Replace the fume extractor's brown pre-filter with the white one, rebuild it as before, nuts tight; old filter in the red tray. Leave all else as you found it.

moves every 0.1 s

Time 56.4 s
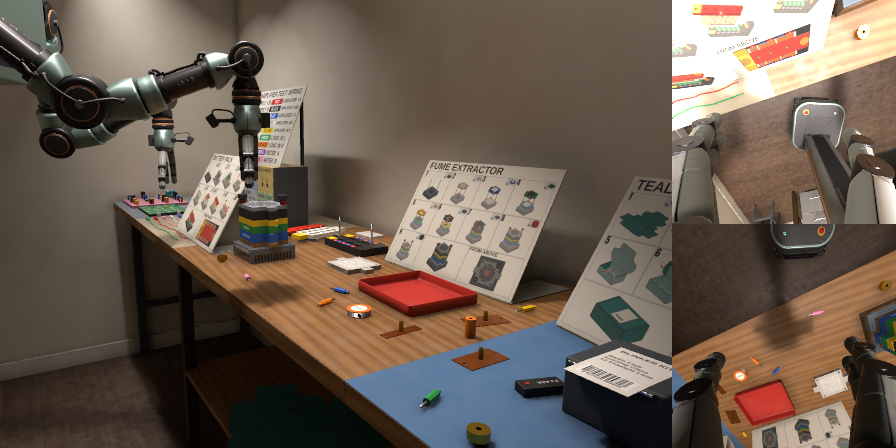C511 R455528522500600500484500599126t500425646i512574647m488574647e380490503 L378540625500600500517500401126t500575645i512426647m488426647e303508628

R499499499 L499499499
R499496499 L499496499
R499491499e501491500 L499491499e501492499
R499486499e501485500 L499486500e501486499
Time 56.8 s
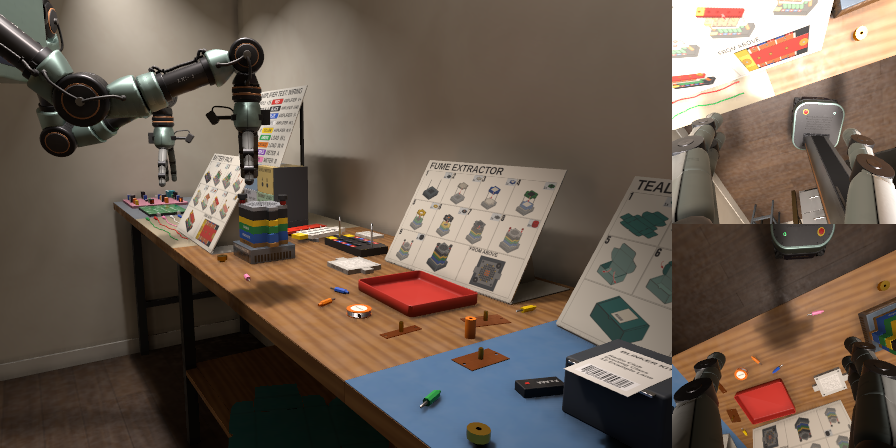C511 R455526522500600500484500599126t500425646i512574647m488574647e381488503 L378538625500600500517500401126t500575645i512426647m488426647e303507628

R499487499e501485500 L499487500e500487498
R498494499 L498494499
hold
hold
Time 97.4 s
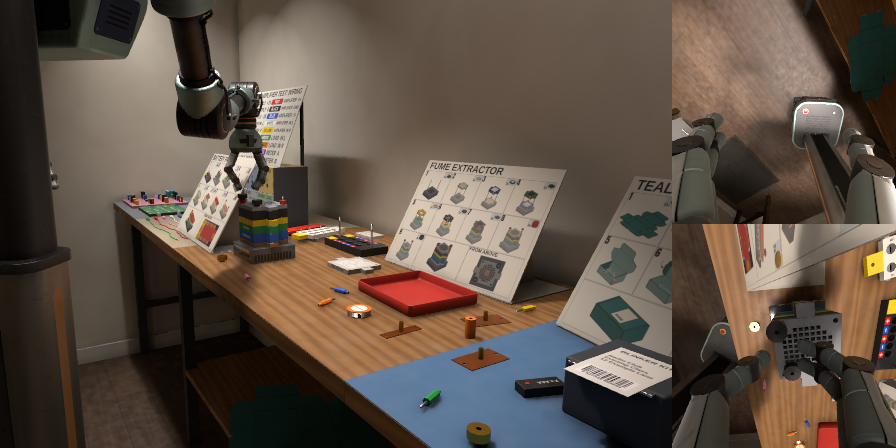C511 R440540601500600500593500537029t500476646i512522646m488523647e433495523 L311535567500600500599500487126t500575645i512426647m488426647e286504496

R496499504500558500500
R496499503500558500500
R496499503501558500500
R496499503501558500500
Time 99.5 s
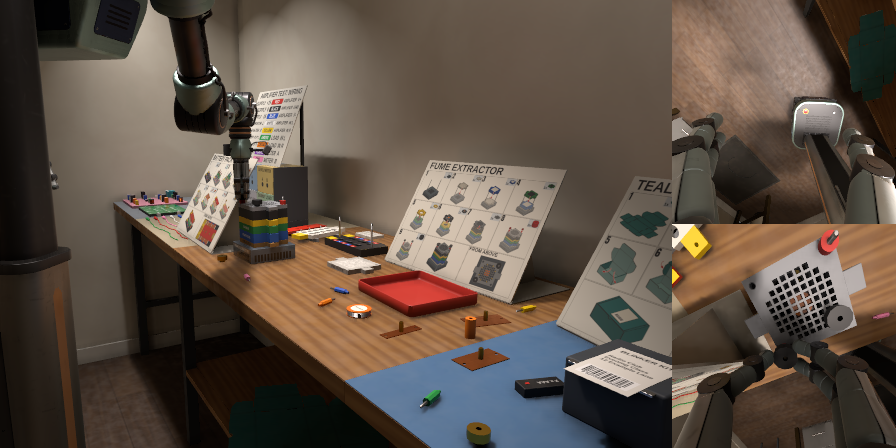C511 R436546605500600500520500402019t500481646i512518647m488517647e431493526 L311535567500600500599500487126t500575645i512426647m488426647e286504496

R500501499500456500500t500514494i500488496m500489495
R500501499500444500500t500515494i500488496
R500501498500441500500i500488496m500489496
R500500498500441500500t500515494i500487496m500488496
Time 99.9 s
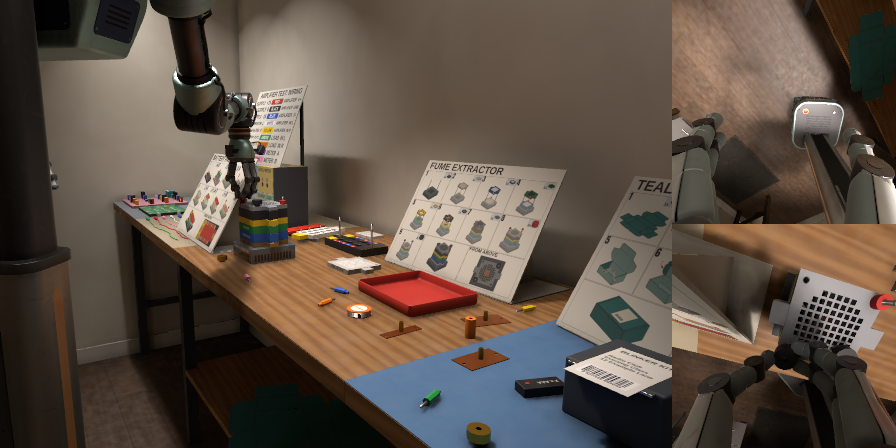C511 R436546605500600500584500445016t500483645i512516646m488516646e431493526 L311535567500600500599500487126t500575645i512426647m488426647e286504496

R500500497500440501500t500517493i500486495m500486495
R500500497500441501500t500520491i500484494m500484494
R500500497500441500500m500485494
R500500497500440500500
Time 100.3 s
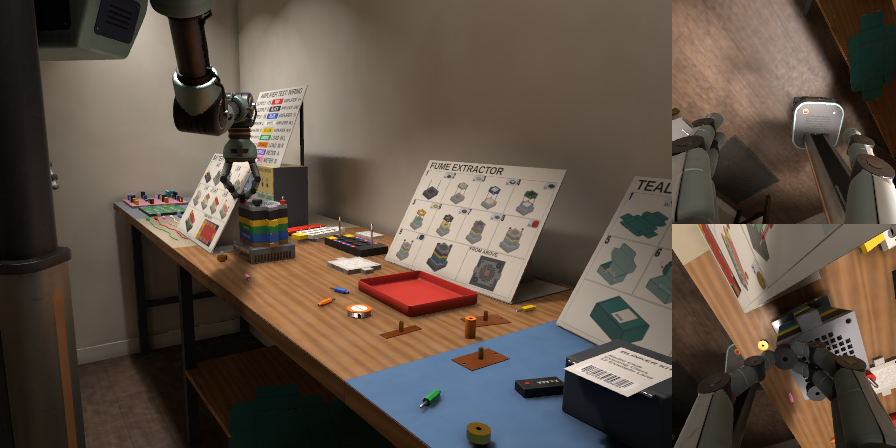C511 R435546605500600500596500527015t500483645i512515646m488515646e431493525 L311535567500600500599500487126t500575645i512426647m488426647e286504496

R501500497500440500500
R501500497500440500500
R501500498500440500500
R502500498500439500500
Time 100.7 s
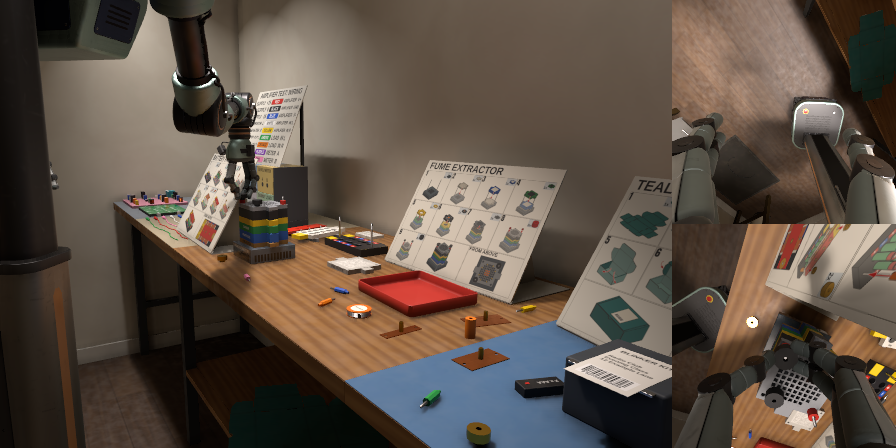C511 R436546605500600500543500590015t500483645i512515646m488515646e431494525 L311535567500600500599500487126t500575645i512426647m488426647e286504496

R502500498500440500500
R502500498500441500500
R502500498499440500500
R502500499499440500500
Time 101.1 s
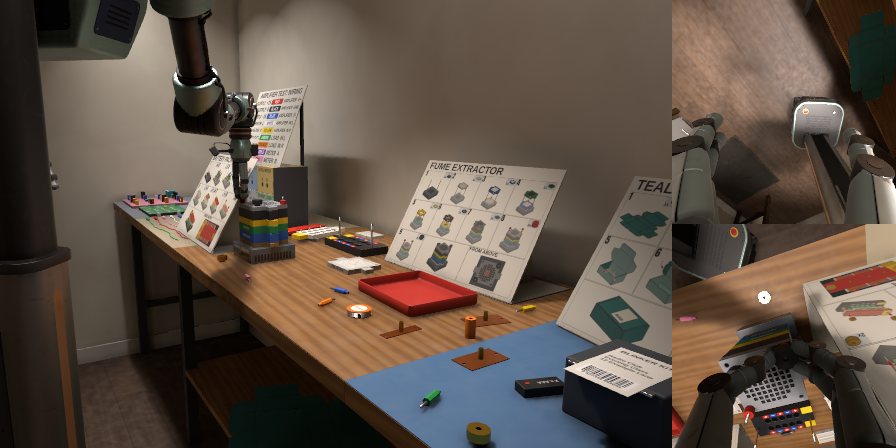C511 R436546605500600500460500591015t500483645i512515646m488515646e431494525 L311535567500600500599500487126t500575645i512426647m488426647e286504496

R502500499500441500500
R502500499500441500500
R502500499500441500500
R501500499500440500500
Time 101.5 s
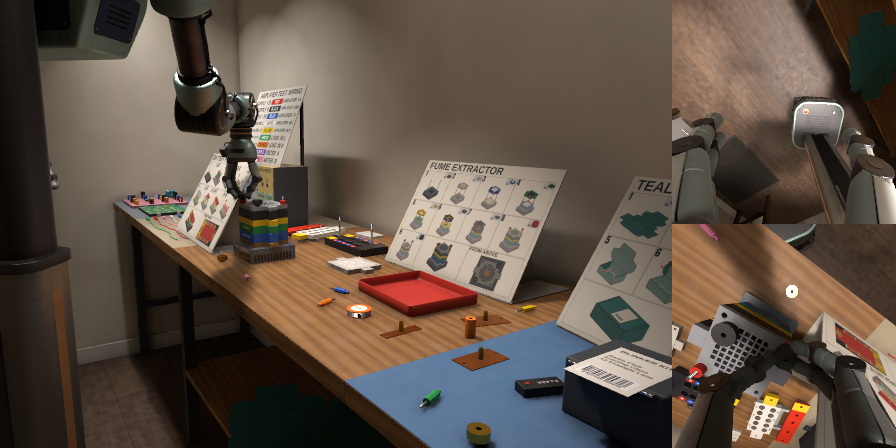C511 R436546605500600500405500530015t500483645i512515646m488515646e432493525 L311535567500600500599500487126t500575645i512426647m488426647e286504496

R501500499500439500500
R501500500500440499500
R501500500500440499500
R500500499500441500500t500517492i500486494m500486495
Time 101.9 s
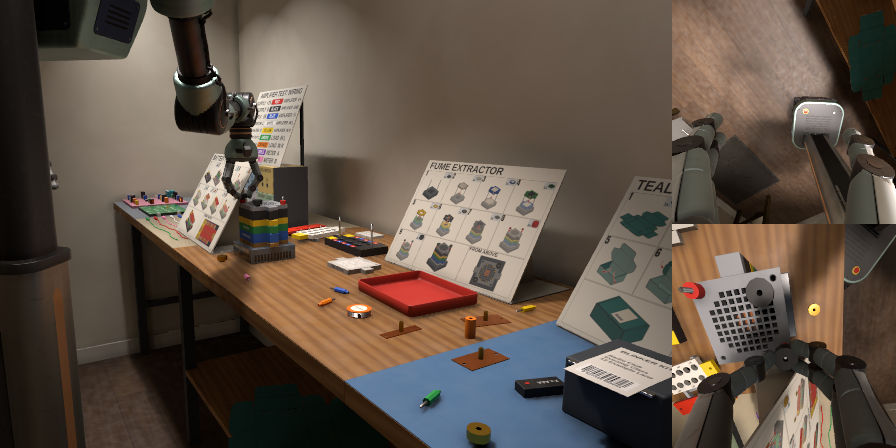C511 R436546605500600500410500457015t500483645i512515646m488515646e431493526 L311535567500600500599500487126t500575645i512426647m488426647e286504496

R500500499500441500500t500508497i500493498m500494498
R500500499500440500500t500499500i500501500m500501500
R500499499500455500500t500499500i500502500m500502500
R501500499500477500500t500498500i500503500m500503500
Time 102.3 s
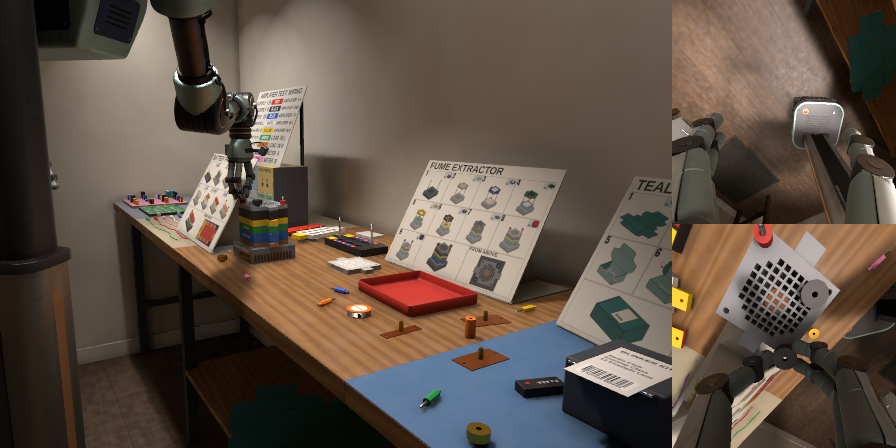C511 R436546605500600500470500405019t500481645i512517646m488517646e431493526 L311535567500600500599500487126t500575645i512426647m488426647e286504496

R501500499t500498500i500503500m500503500
hold
Rm500502500
R501498499501515500500m500501500
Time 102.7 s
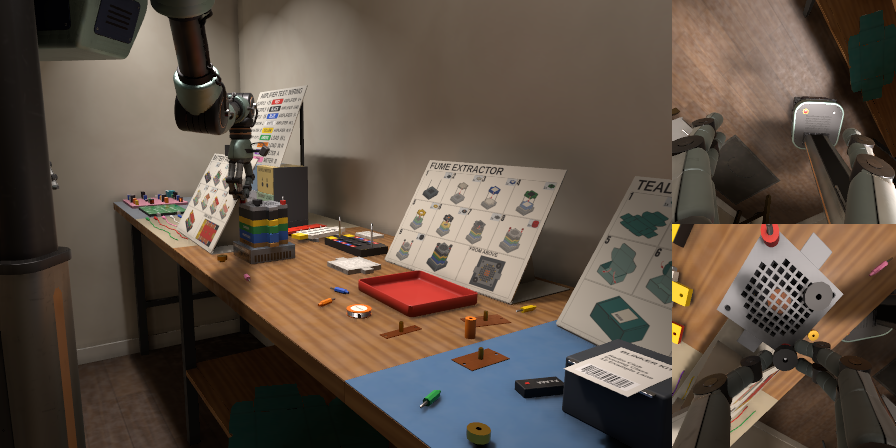C511 R436546605500600500469500405023t500479645i512519646m488520646e431493526 L311535567500600500599500487126t500575645i512426647m488426647e286504496

R501498499501538500500
R501498499500553500500t500499500i500501500m500501500
R501498498500558500500i500502500
R501498498500560500500m500501500
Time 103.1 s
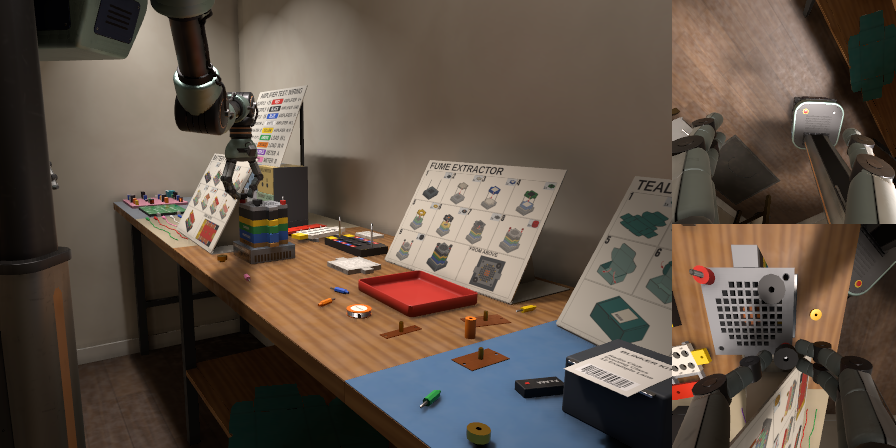C511 R436546605500600500412500452025t500478645i512521646m488521646e431493526 L311535567500600500599500487126t500575645i512426647m488426647e286504496

R501499498500559500500t500499500
R501499498500559500500
R501499498500559500500
R500499497500560500500
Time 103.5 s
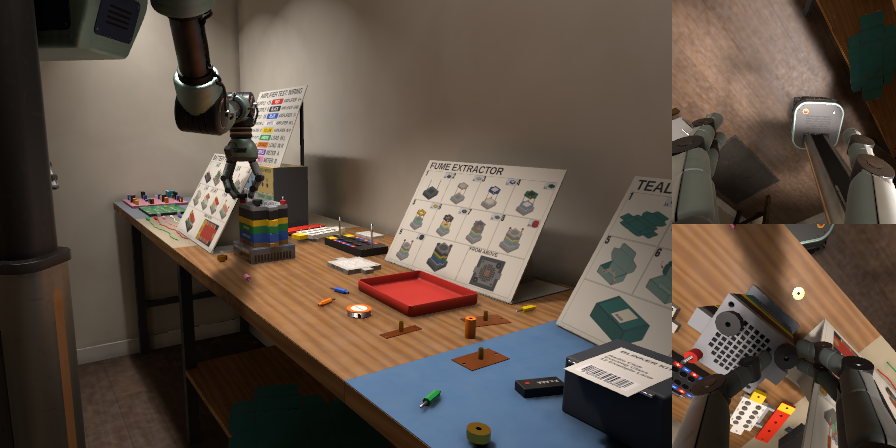C511 R437546605500600500406500534026t500478645i512521646m488521646e431493526 L311535567500600500599500487126t500575645i512426647m488426647e286504496

R500499498501559500500
R500499498501559500500
R500499498500559500500
R499499498500559501500
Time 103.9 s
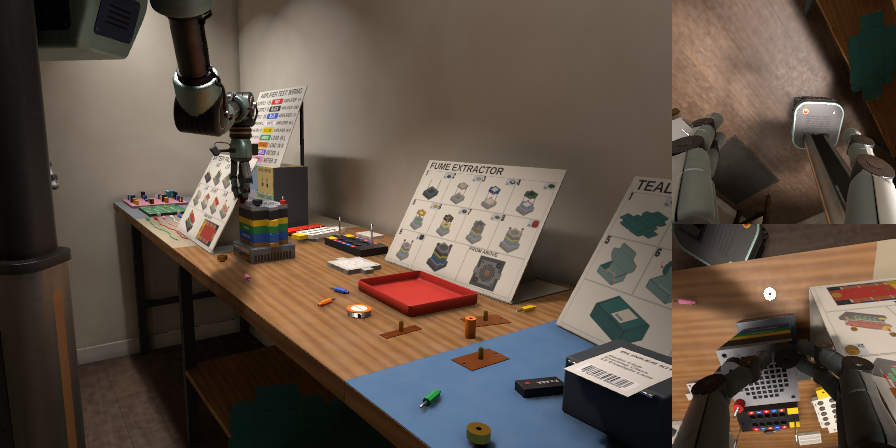C511 R436546605500600500464500593026t500478645i512521646m488521646e431494525 L311535567500600500599500487126t500575645i512426647m488426647e286504496

R499499499500559500500
R499499499500559500500
R499499499500559500500
R500499499500559500500
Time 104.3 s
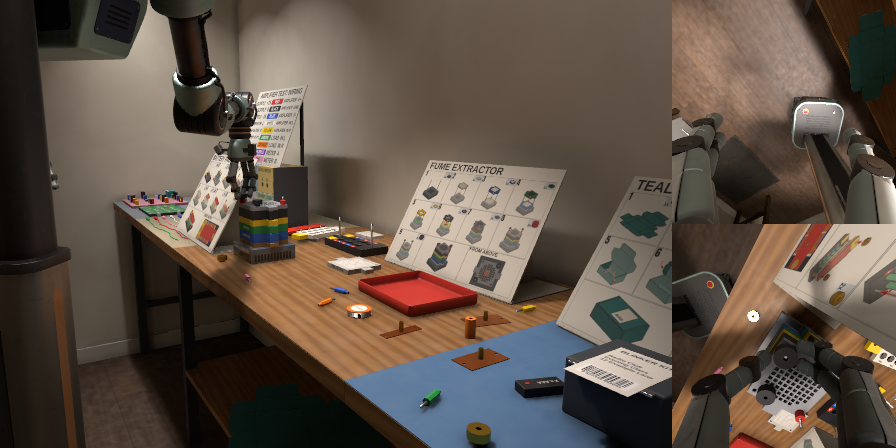C511 R436546605500600500547500588026t500478645i512521646m488521646e431494525 L311535567500600500599500487126t500575645i512426647m488426647e286504496

R500499499500560500500
R500499499501560500500
R500499499501560500500
R500499500500560500500
